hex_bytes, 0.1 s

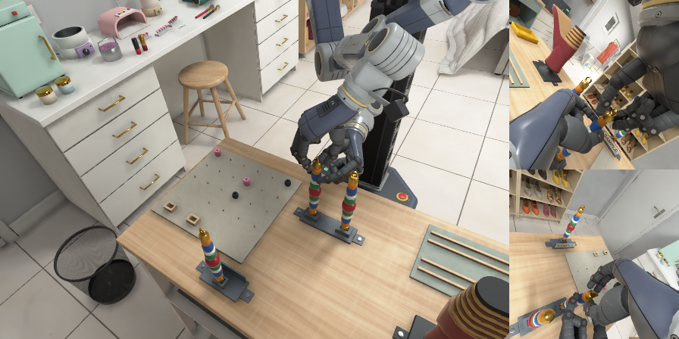R 84 459 466, -1 100 0, -100 -1 -10, 23, tips 14 28 124, 24 66 125, 6 66 125, -10 41 66, -22 39 59. L 85 497 467, -89 17 -43, -44 0 90, 5, tips 15 -34 124, 15 -63 125, 7 -45 63, -10 -43 56, -22 -42 51. Base. Camera 652, -7 71 70, 100 9 0

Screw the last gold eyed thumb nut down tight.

8008008008008026E3C2D800800800800800800800800800800800800800800800800800800800800800FFF800800800800800800800800800800800800800800800800800800
